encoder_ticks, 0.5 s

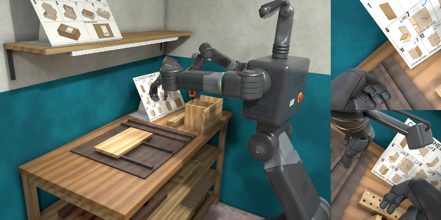R joints 73 29 -57 101 55 -99 56, 503 -93 273, -17 6 -98, 98 6 -16, 38, tips 15 20 124, 23 73 125, 6 73 125, -10 40 66, -22 39 60. L joints 86 13 -85 65 65 -76 59, 607 34 203, -20 -6 -98, -98 -8 21, 38, tips 15 -20 124, 21 -73 125, 4 -73 125, -12 -74 122, -27 -76 109. Torso joints 350. Base. Camera -409 1209 689, 60 -72 -34, -76 -65 3
2873,2374,1405,3201,2674,925,2687,38,15,20,124,23,73,125,6,73,125,-10,40,66,-22,39,60,3031,2196,1077,2783,2784,1185,2724,38,15,-20,124,21,-73,125,4,-73,125,-12,-74,122,-27,-76,109,350,0,0,2048

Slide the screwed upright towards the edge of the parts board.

2888,2341,1400,3170,2671,914,2694,38,15,21,123,23,73,125,6,73,125,-10,41,65,-21,39,60,3030,2197,1077,2785,2782,1185,2727,38,15,-21,124,21,-73,125,4,-74,125,-12,-73,122,-27,-76,109,350,0,0,2048
